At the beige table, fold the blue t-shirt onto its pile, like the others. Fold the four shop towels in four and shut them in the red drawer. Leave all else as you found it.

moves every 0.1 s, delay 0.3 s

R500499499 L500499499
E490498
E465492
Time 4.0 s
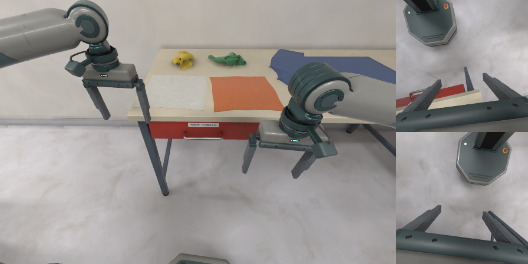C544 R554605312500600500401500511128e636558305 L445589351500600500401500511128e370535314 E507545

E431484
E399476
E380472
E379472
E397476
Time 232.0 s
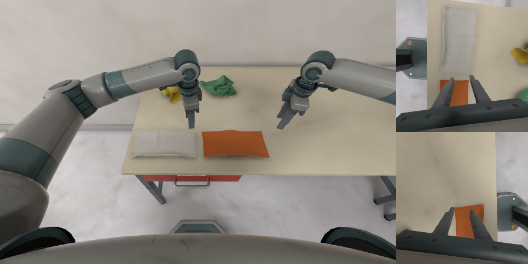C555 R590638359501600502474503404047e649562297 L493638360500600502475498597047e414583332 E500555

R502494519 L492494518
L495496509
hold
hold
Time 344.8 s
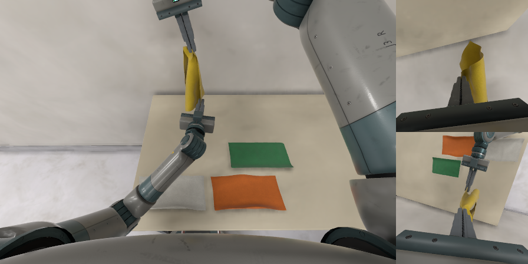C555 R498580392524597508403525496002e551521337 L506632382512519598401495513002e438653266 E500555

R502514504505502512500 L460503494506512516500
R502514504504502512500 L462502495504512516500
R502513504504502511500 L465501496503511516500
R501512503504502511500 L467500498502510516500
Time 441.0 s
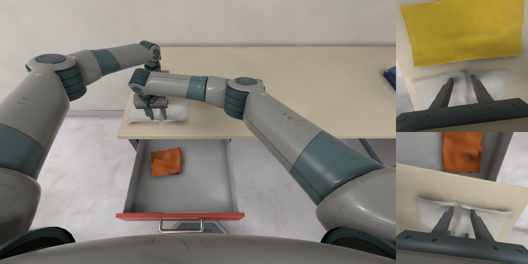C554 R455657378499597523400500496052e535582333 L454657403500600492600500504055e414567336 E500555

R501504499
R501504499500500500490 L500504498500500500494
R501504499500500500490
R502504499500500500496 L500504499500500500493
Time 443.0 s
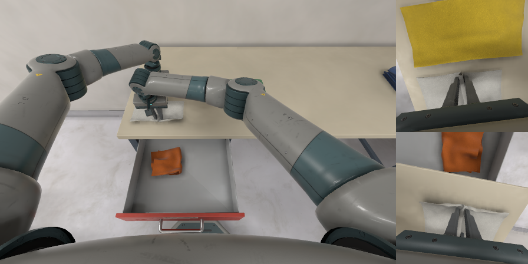C554 R455657378499597523400500496017e535582333 L454657403500600492600500504017e414568336 E500555

hold
R501504497499500500500 L500504499500500500495
L500504499500500500495
L500504499500500500495
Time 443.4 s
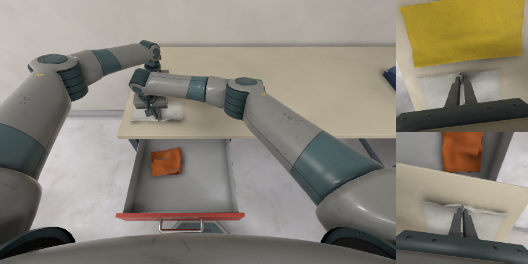C554 R455657378499597523400500496007e535582333 L454657403500600492600500504011e415568336 E500555

hold
hold
R501505497
L499503499
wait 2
R501504497 L500504500
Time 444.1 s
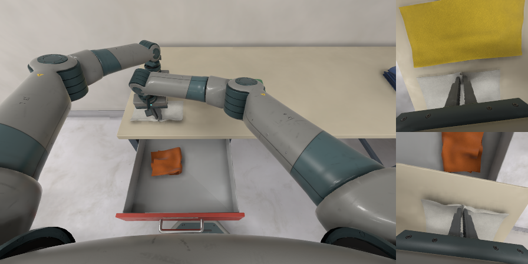C554 R455657378499597523400500496007e535582333 L454657403500600491600500504010e415568336 E500555

hold
hold
hold
R501505497
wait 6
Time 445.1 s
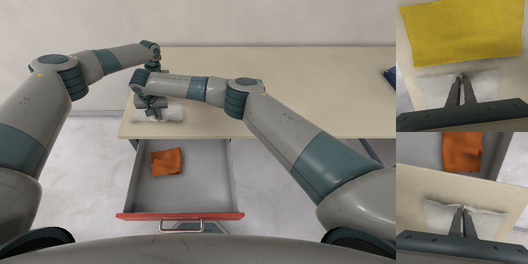C554 R455657378499597523400500496006e535582333 L454657403500600491600500504010e415568336 E500555

L500503499
hold
hold
R501504497
L500504500
hold
hold
R501505497
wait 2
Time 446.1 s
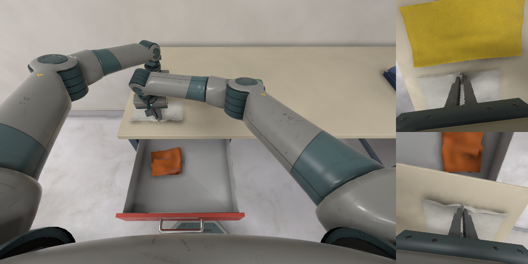C554 R455657378499597523400500496006e535582333 L454657403500600491600500504010e415568336 E500555

hold
hold
hold
hold
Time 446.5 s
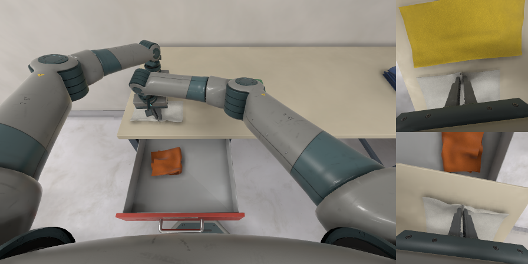C554 R455657378499597523400500496006e535582333 L454657403500600491600500504010e415568336 E500555

L500503499
hold
hold
R501504497 L500504500
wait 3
R500505497
hold
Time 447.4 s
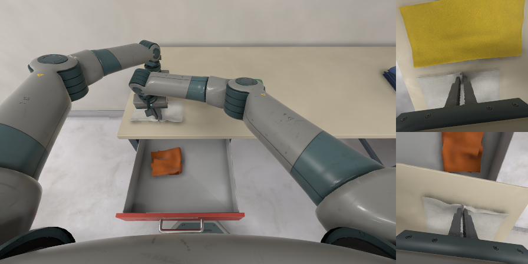C554 R455657378499597523400500496006e535582333 L454657403500600491600500504010e415568336 E500555

L500503499
hold
L499504499
hold
R501504497
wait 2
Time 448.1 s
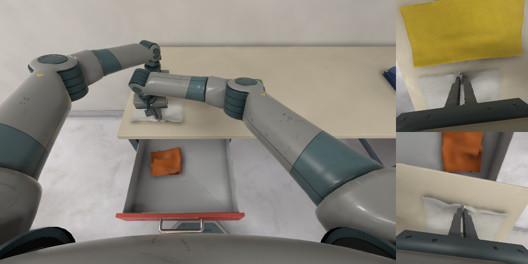C554 R455657378499597523400500496006e535582333 L454657403500600491600500504010e415568336 E500555

hold
R501505497
L500503500
hold
L500504500
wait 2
R500500497 L500499499
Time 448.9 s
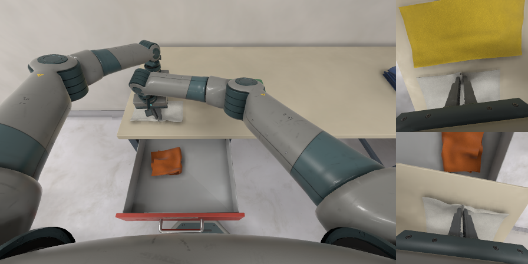C554 R455657378499597523400500496006e535582333 L454657403500600491600500504010e415568336 E500555

R500495497 L500494499
R500485497 L500484500
R501475497499500500490 L500474500
R502463497499499500500 L501462499501499500500
R503454496499498500500 L502453498501498500500
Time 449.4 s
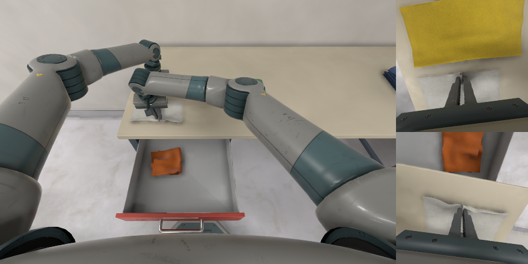C555 R455656378499597523400500496005e535582333 L454656403500600491600500504005e415568336 E500555

R506448495499496500500e509472509 L503446497501495500500e493471501
R509444494499494500500 L504443495500493500500e494467500
R514445493499492500500 L505443493500491500500e494468500
R517448491499489500500 L506447490500489500500
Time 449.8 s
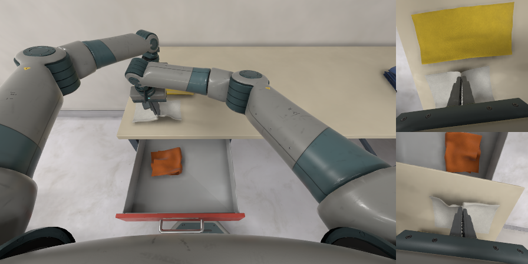C555 R456646377499597522400500495003e537578334 L454646402500600492600500505004e412563335 E500555

R520459490499488500500 L508457488500488500500
R522469488500487500500 L509468487500487500500
R525479487500485500500 L512478485501485500500
R529486485500484499500 L514485482501483500500
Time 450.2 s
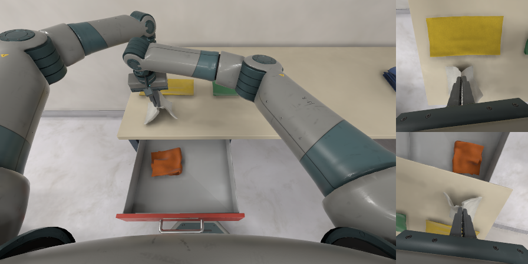C555 R459630376497598522401500486003e542569338 L456631400501600492599500514004e409554335 E500555

R534490483500482499500 L517488477501481499500
R537491481500480498500 L521490474500480499500
R541492479500478498500 L524491470500478499500e492493496
R544493478500477498500e551498500 L526493468501477499500e491494497
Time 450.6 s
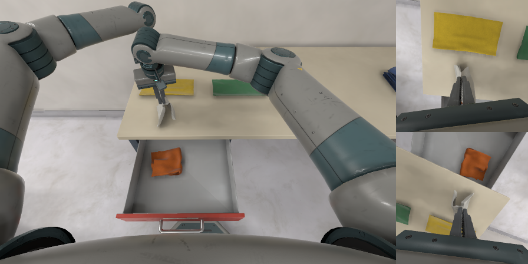C555 R467624372493597522404500471003e552566340 L459624396503600493596500529004e406549334 E500555

R546494477500476498500 L527494465501476498500e491494496
R547494476500476498500 L529494463501476498500
R547496475500476498500 L529495462501475498500
R546497474500476498500 L529497461501475498500
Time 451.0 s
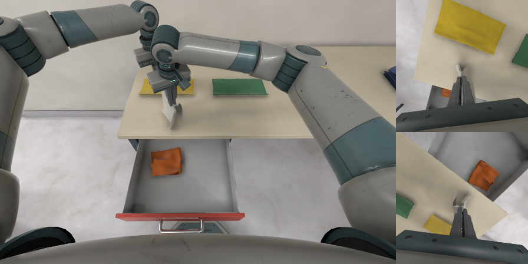C555 R477621367491597521412502452003e567564341 L465621389505600494588499547004e402546332 E500555

R544498475500476499500 L528498461501475498500
R541498475501476499500 L528498461501476498500
R539499475500476499500 L527499460501476498500
R538500475501475498500 L527500458501475499500
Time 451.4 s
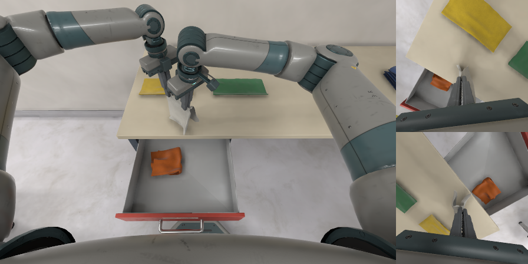C555 R492619359487597519429504430003e583563339 L474620377508600498571496570004e399545331 E500555

R538502474500474498500 L527502455501474499500e507496503
R538503472501474499500 L528503452501473499500
R537504472501474499500 L528505450501473499500
R536506472501474499500 L528506450501474499500
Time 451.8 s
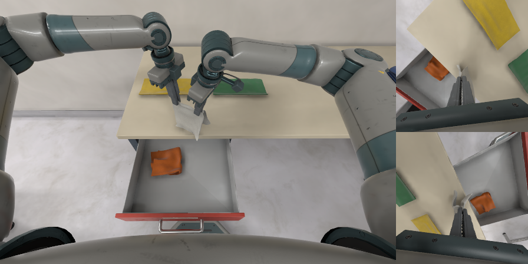C555 R504619352483597516450505414003e598564335 L483620365510599502551493586004e398544331 E500555

R532508474501475499500 L526508453501475499500
R528509477501478499500e535502481 L523509458502478499500
R522510483502482500500 L518511467502482499500
R516513488502486500500 L513513475502486499500
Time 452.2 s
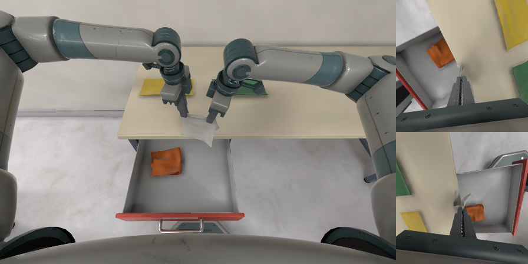C555 R515621344480597512475507403003e611565330 L491622351510599506525492597004e401543332 E500555

R510521492503490500500 L508521484502490499500
R506530496503493499500 L504530490502493500500
R503537498503495499500 L502537495502495500500
R502539500 L501539497502497500500e505524502
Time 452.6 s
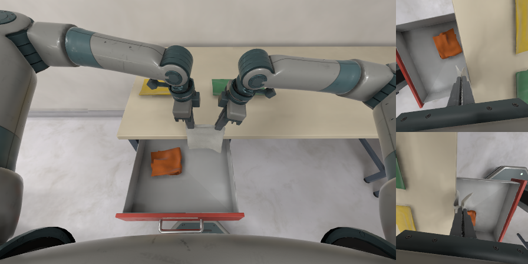C554 R522625339478597510494509401003e620566324 L497626341509599510506489599004e407545335 E500555

R501535500502498500500 L499535498502498500500e505521501
R500527500 L499527499502499500500e502518500
R500516499 L499517499e501512500
R500508499
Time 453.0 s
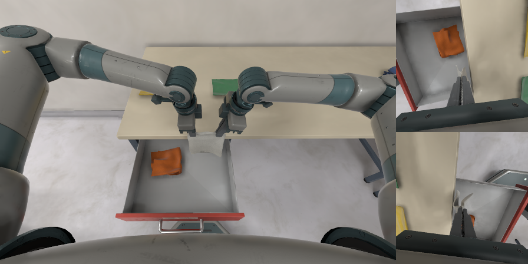C555 R523636339478597511500511401003e622572322 L498636339509599513500487599004e409552336 E500555

hold
hold
hold
hold
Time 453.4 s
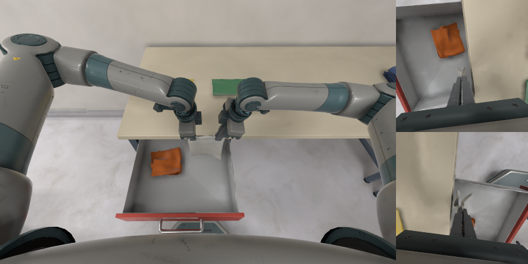C555 R523642339477597512500512401003e622576321 L498642340509599514500486599004e410556336 E500555

hold
hold
hold
R500502499502500499500 L499502498502500500500
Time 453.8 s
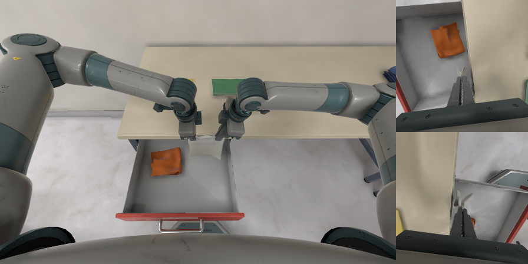C555 R523642339477597512500512401003e622576320 L498642340509599514500486599004e410556336 E500555

R500506499505500499500 L499505497504500500500
R500512498508499499500 L499511496507500500500
R500517497512499500500 L499516496510500500500
R500523497515499500500 L499522496514500500500
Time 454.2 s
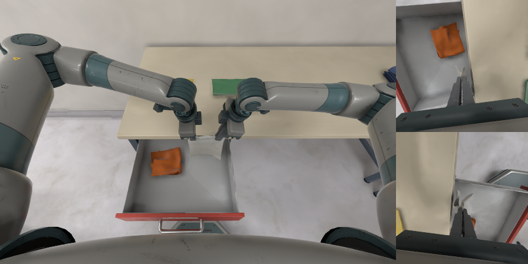C555 R523642339478597513500513401003e622576320 L498643339509598515500485599004e410556336 E500555

R500528498519500500500 L499526497517500500500
R500530503521500500500 L499529502520500500500
R500531508522500500500 L499531507521500500500
R500530510521500500500 L499530510520500500500
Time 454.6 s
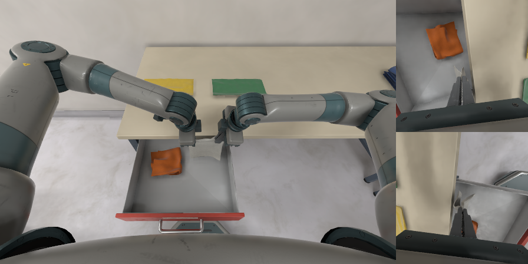C555 R523647339478594524501525403003e622581319 L498648339509596525500475597004e411560336 E500555

R500528508518500500500 L500528508518500500500
R500525498514500500500 L500525498514500500500e513531496
R500522486510500500500e499526485 L500522486510500500500e513529496
R500520476e499524486 L499520476e513528495
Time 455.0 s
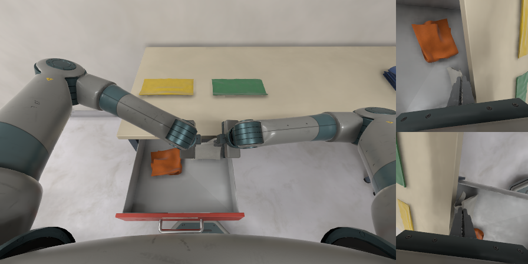C554 R523657341477587544501545411003e622591314 L498657341509589544500455590004e415570335 E500555

R500520470e498523486 L499519470e512528494
R500521469e498522486 L499520469e510528494
R500523471e498520486 L499522471e509526493
R500524472499500499500e498519487 L499524473499500500500
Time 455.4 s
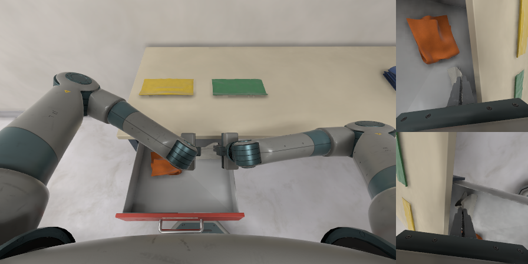C554 R523664338477582552501554416003e622600310 L498664338509584553500446584004e418580334 E500555

R500525474497500499500e498518487 L499525474497500500500
R500525475e499516488 L499525475496499500500
R500526475496501500500e499514489 L499526475496499501500
R501526476495501500500 L499526476496500501500
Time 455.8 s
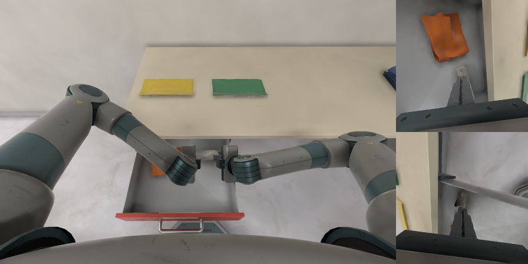C554 R523671329477582552501554416003e622606306 L498671329509584553500446584004e421588332 E500555

R501526476495500500500 L499526476495500500500
R501524478496500500500 L499523478496500500500
R500521481 L499521480
R500517485 L499517485
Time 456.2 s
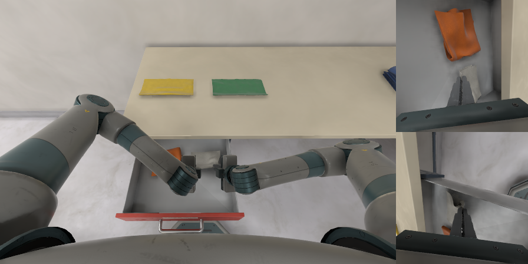C554 R523679322477584549500550414003e621611302 L498679322508586550500450587004e423595330 E500555

R500513489499500499500 L499513489
R501507493 L499507493
hold
hold
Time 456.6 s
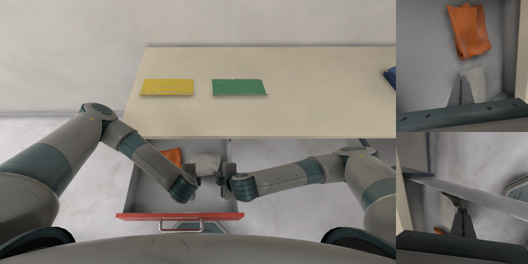C554 R523686317477586546500548412003e621615298 L498686316508588547500452588004e424601327 E500555

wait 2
R500498499499500500500 L499496500499500500500
R500495499498500500500 L499493501498500500500
R500489499497500500500 L499487502497500500500
R500483500495501500500 L499482502495500500500e496481509
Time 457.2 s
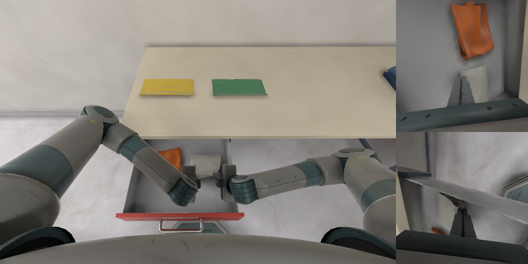C554 R523687316477586546501548412003e621616298 L498687315508588547500453588004e424603326 E500555

R500477499493501500500 L499476501493500500500
R501472500492500500500 L499471501492500500500
R501467498491500500500e502476520 L499467499491500500500
R500466497491500499500e502475522 L499465498491500500500
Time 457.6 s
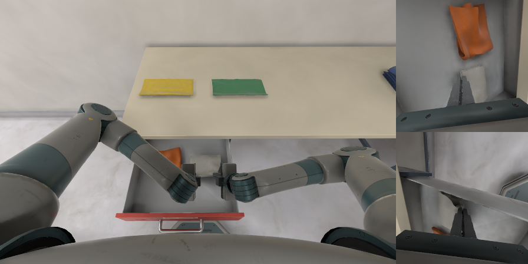C554 R523685316477587544501545411003e621615299 L498685315509589545500455589004e423601327 E500555

R500471494490500499500e500477519 L499471495490500501500
R500479492490500499500e500482514 L499479492490500501500
R500489485490500499500e500489509 L499489485490500501500
R500497477490500500500e500497502 L499497477490500500500
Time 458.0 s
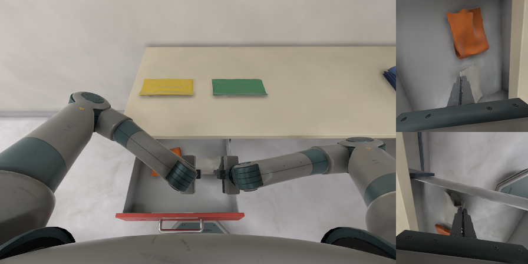C554 R523676316477590536500537407003e622608304 L498675316509592537500463593004e420592331 E500555

R500503470491500500500e500504498 L499503471491500500500
R500507466492500500500e499508494 L499506467492500500500
R500510466494500499500e498511494 L499510467494500500500
R500512469495500499500 L499512468495500500500
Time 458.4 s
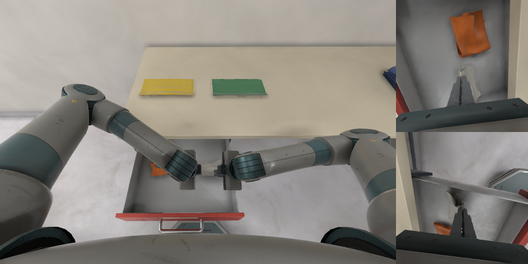C554 R523671312477594527500528404003e622605307 L498671312509596527500473596004e419587332 E500555

R500516471496500499500 L499516471496500500500
R500519473496500500500 L499519473
R500521475 L499521475498500501500
R500523477 L499522478
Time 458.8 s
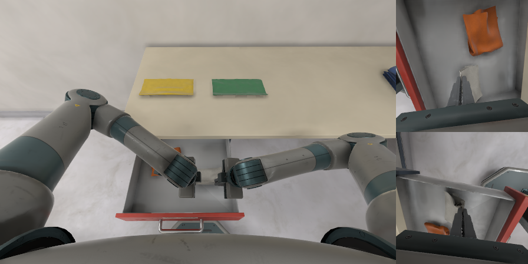C554 R523674303477595520500521402003e621608305 L498673303509598520500480598004e420592331 E500555

R500522481 L499522481
R500521484 L499521484
R500517488 L499517488e502512494
R500513492 L499513492e502508496
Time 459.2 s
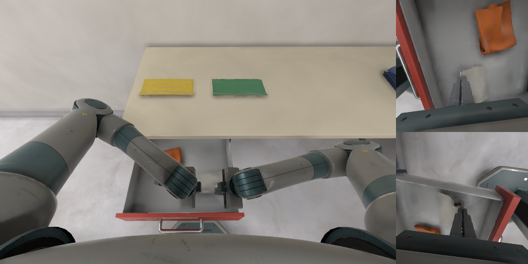C554 R523680295477596517500517402003e621612301 L498679295509598517500483598004e422599328 E500555

R500508495 L499508495
hold
hold
hold
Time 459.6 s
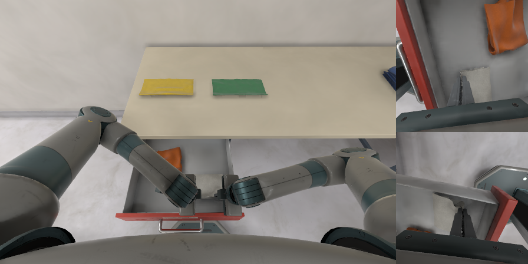C554 R523685291477596517500517401003e621616297 L498685292509598517500483599004e423603326 E500555

hold
R500499499 L499498499
R500493499e499491502 L499491499e499491500
R500483499e499482502 L499482499e499482500
R500473499e499473502 L499472499e499473501
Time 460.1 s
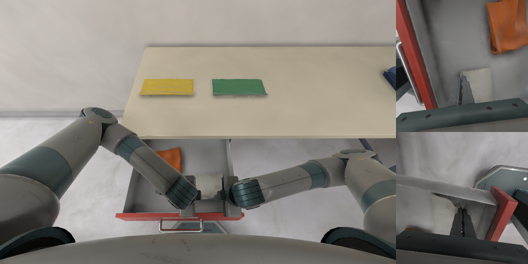C554 R523686291477596517500517401003e621617297 L498686291509598517500483599004e423604325 E500555

R500466499e500469502 L499466499e499468502
R500465499e500469502 L499465499e499467502
R500467499e500469502 L500467499e499468502
R500469499e500470501 L500469500e499469501
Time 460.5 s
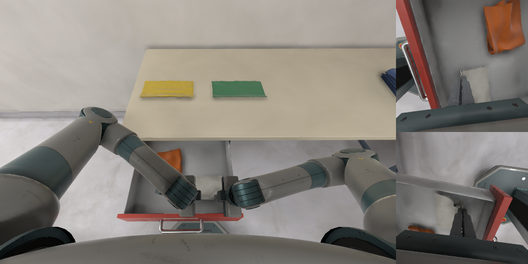C554 R523686291477596517500517401003e621618297 L498685291509598517500483599004e423605325 E500555

R500472499e500470501 L500472500e499470500
R500478499e500472499 L499478500e499473499
L499486499
hold
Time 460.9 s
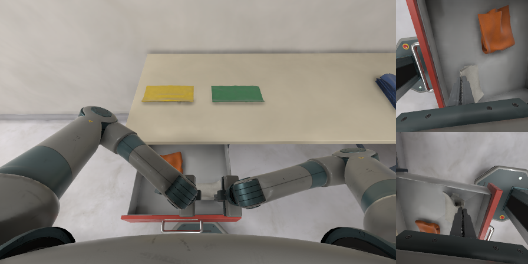C554 R523685291477596517500517401003e621617297 L498684291509598517500483599004e423604326 E500555

hold
R500498499
hold
hold
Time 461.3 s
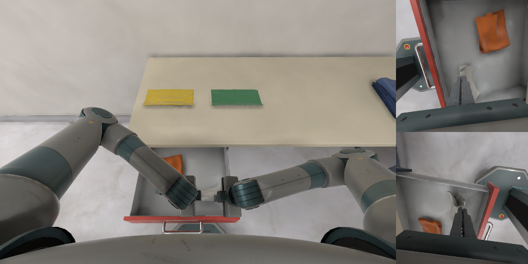C554 R523687291477596517500517401003e621617297 L498686291509598517500483598004e423604325 E500555

hold
R501496498499500499500 L500496498499500500500
R501492497497500499500 L500492496497500500500
R502485495495500499500 L501486494495500500500
R502480493493500499500 L501481492493499500500
R503476491492500499500 L502477491492499500500
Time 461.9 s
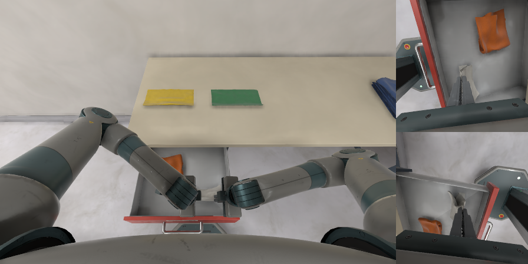C554 R523686291477596516500517401003e621617297 L498686291509598517500483599004e423604325 E500555

R503474490492500499500 L502476491491500500500
R502477491493500500500 L501479491492500500500
R501482493494500500500 L501483493494500500500
R501489496 L500489495
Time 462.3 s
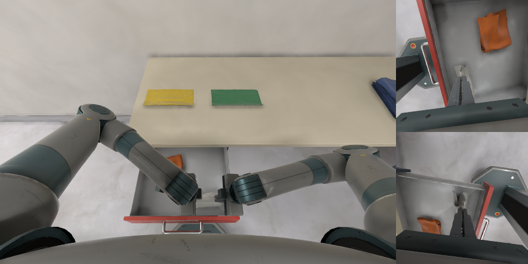C554 R524681289478597511500511401003e621614299 L499681289509599511499489599004e423601327 E500555

hold
R500497498
hold
hold
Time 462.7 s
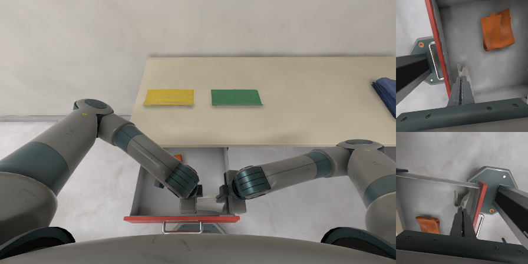C554 R524676287478597504500504400003e622611302 L499676287509600504499496600004e422598328 E500555

hold
hold
hold
hold
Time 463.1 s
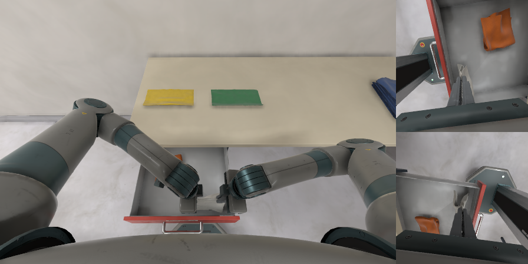C554 R524675287478597504500504400003e622610302 L499675287509600503499497600004e422598328 E500555

hold
hold
hold
hold
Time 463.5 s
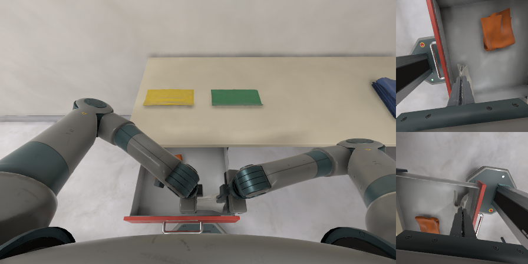C554 R524675287478597504500504400003e622610302 L499675287509600503499497600004e422598328 E500555

hold
hold
R500498504 L499498504
R500497509499500500500 L500497510499500500500
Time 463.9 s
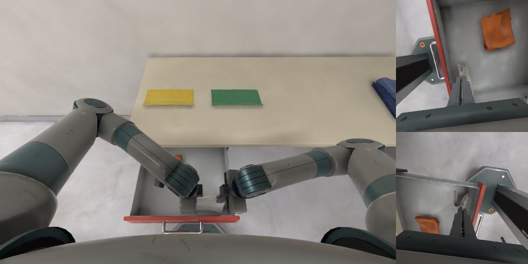C554 R524675287478597504500504400003e622610302 L499675287509600503499497600004e422598328 E500555

R500495519498500500500 L500496519
R501494527 L500494527498501501500e490476509
R502492535498501499500 L501492536498501500500e488470510
R502490540498501500500 L502490541498502500500e489468510
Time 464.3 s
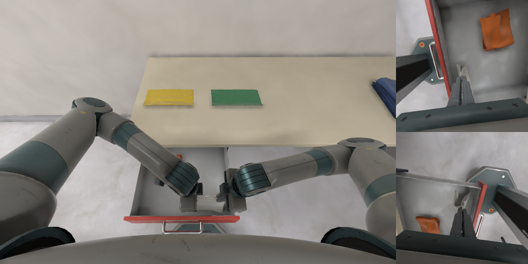C554 R524675289478597503500503400003e622610303 L499675289509600503499497600004e422597329 E500555

R503488541498502500500 L503488543498502500500
R504487540498503500500e507474513 L503487542499503500500
R505485536499504500500e506477510 L505486540499504500500
R506484533500506500500e506479508 L506485538500506500500
